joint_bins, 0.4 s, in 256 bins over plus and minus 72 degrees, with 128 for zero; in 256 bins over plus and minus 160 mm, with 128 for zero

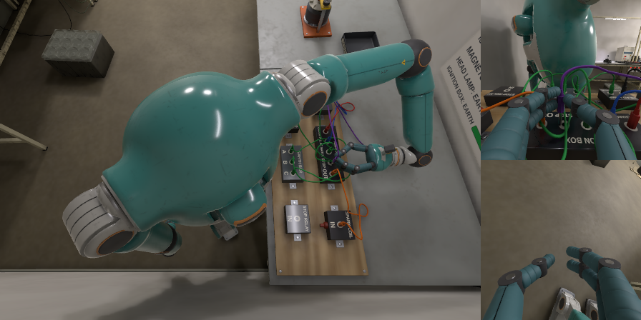R joints 21 -1 124 24 92 42 19, -128 -315 360, -67 7 -74, -38 82 43, 17, tips 0 -18 145, 12 16 146, -12 16 146. L joints 29 85 -56 90 157 -104 -47, 192 341 884, -58 -81 -4, -81 58 -2, 5, tips 0 12 145, 12 -9 146, -12 -11 147. Torso joints 452. Base. Camera 243 -46 1580, -32 18 -93, 59 81 -5

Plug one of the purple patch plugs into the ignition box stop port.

128 128 128 128 128 128 128 34 128 128 128 128 128 128 128 128 128 128 129 125 124 128 124 139 0 128 128 128 128 128 128 128 128 128 128 128 128 128
